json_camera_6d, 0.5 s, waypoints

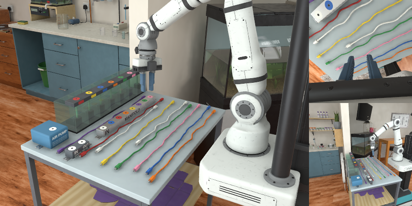R -29 -60 1235, -1 96 28, 84 -14 52, 27. Camera 671, 2 -91 -42
{"arm": {"position": [-0.029, -0.060, 1.235], "rotation": [-0.542, -0.240, 0.805, 0.840, -0.140, 0.524], "gripper": 0.027}}

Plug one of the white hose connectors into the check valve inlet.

{"arm": {"position": [-0.204, 0.008, 1.201], "rotation": [-0.028, -0.133, 0.991, 0.994, 0.099, 0.041], "gripper": 0.026}}
